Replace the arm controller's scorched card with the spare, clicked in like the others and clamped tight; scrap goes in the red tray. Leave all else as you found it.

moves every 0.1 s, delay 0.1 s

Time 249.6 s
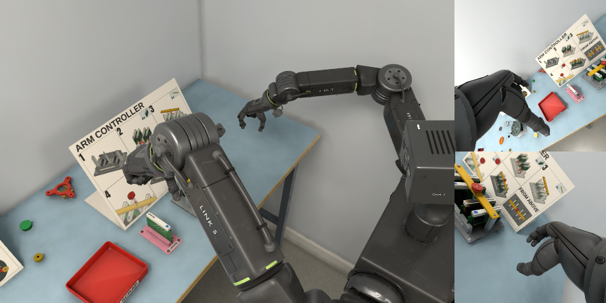C545 R527709483500600500406500534044t513511604i520568605m505568605r492534556l482533551e624661472 L472635357498600505581505442060t513511603i513412604m505464563r492466556l482467550e530630290

L484499443512499505500e503526458
L483504440514500506500e502534454
L482511438515501506500e500543452
L482519441517502507500e497553453
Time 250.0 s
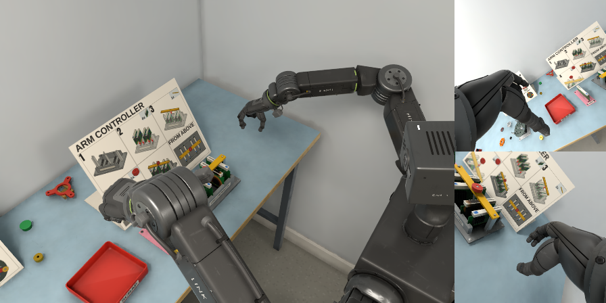C545 R527709483500600500406500534044t513511604i520568605m505568605r492534556l482533551e624661472 L465635336491597522580520444060t513511603i513412604m505464563r492466556l482467550e531643272

L482526448518504507500e493563457
L482532460520507508500e489572464
L482537476520509509500e483578475
L482538494522511510500e477583488
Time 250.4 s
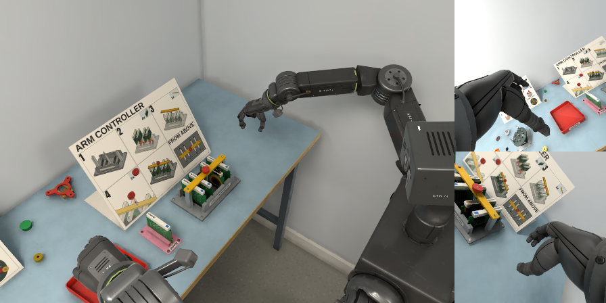C545 R527709483500600500406500534044t513511604i520568605m505568605r492534556l482533551e624661472 L459643322486590542575537446060t513511603i513412604m505464563r492466556l482467550e529659261

L481536513523511510500e470583504
L478531534525511508500e462580521
L478523558525511505500e455572542
L483519590523513499500e449559562
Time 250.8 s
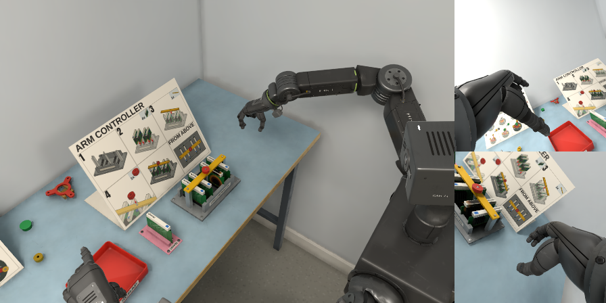C545 R527709483500600500406500534044t513511604i520568605m505568605r492534556l482533551e624661472 L451655327484573566564559451060t513511603i513412604m505464563r492466556l482467550e520687260

L494525619515516488500e448540576
L508537636505518478500e455523579
L524545641496519472500e463506577
L540548638488518472500e471494574
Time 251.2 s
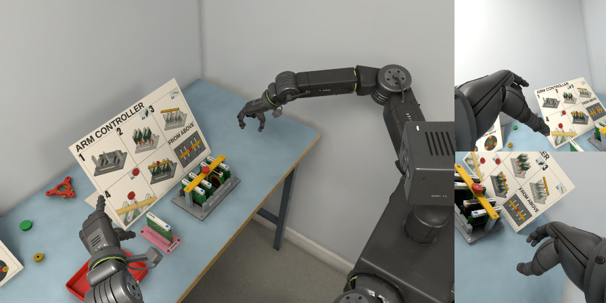C545 R527709483500600500406500534044t513511604i520568605m505568605r492534556l482533551e624661472 L452667372513563577565553446060t513511603i513412604m505464563r492466556l482467550e501703289

L553547630482516475500e477485574
L563545620477513481500e483476573
L568543608474510487500e489469572
L568542593472506493500e495463568
